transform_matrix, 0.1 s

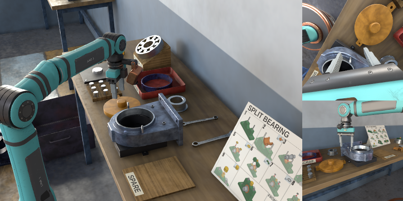R 531 225 161, 0 -1 -100, 80 60 -1, 66. Camera -221 -1222 1054, 46 73 -50, 83 -56 -5
matrix: -0.596 0.803 -0.002 0.531 0.803 0.596 -0.006 0.225 -0.004 -0.006 -1.000 0.161; gripper: 0.066

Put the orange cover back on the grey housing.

matrix: -0.884 0.468 0.002 0.573 0.468 0.884 0.002 0.290 -0.001 0.002 -1.000 0.154
